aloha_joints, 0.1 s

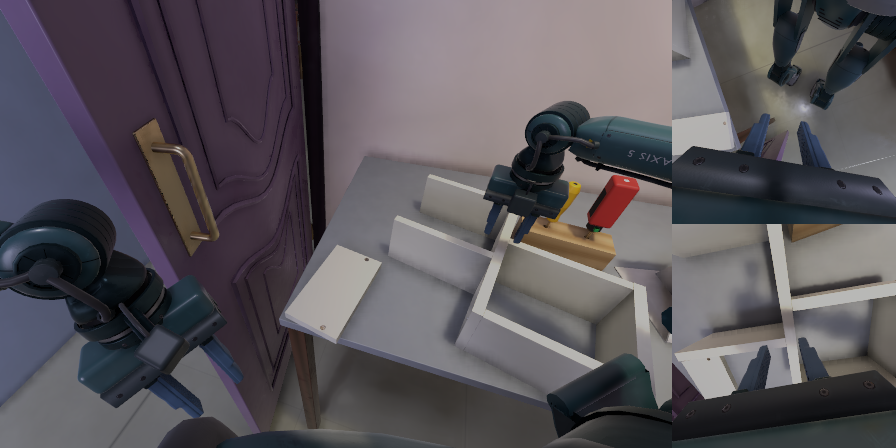R joints 92 87 -98 103 -94 82 67, 386 -482 176, 3 -3 -100, -78 -63 0, 40. L joints 102 35 -105 125 -69 63 -81, 285 44 214, -25 -27 -93, -31 93 -19, 40. Torso joints 404. Base. Head -22 42. Camera 107 -31 579, 69 -28 -67, -37 -93 0
[1.787, 0.615, -1.841, 2.189, -1.212, 1.096, -1.415, 0.36, 1.605, 1.516, -1.719, 1.792, -1.638, 1.436, 1.173, 0.37, 0.404, 0.000, 0.000, 0.000, -0.382, 0.733]

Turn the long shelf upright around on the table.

[1.787, 0.615, -1.841, 2.189, -1.212, 1.096, -1.416, 0.36, 1.599, 1.523, -1.712, 1.754, -1.636, 1.450, 1.197, 0.37, 0.404, 0.000, 0.000, 0.000, -0.382, 0.733]
